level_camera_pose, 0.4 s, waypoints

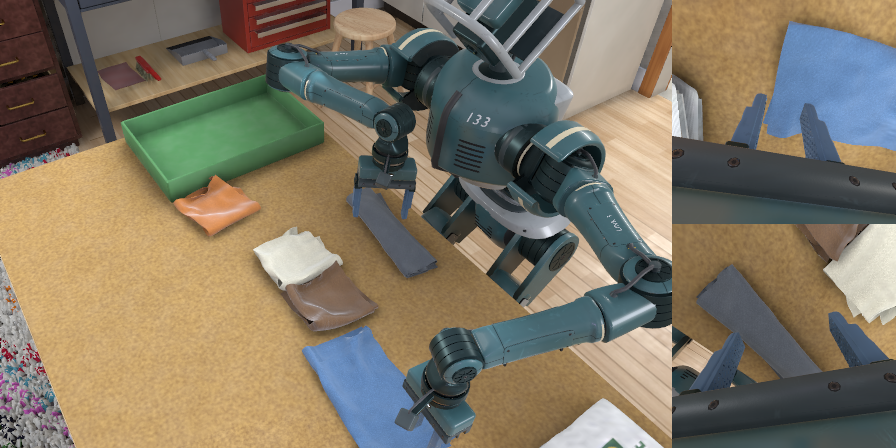R 97 873 961, -8 99 -8, -100 -8 -4, 90. L 149 936 501, -11 99 -3, -51 -3 86, 37. Base. Camera 999, 0 69 73, 100 -1 0
R524718490492599492400492496090 L537734375489599497449497586037 B500500500

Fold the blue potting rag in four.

R527718500497600497405497470090 L535736374494600501449496586037
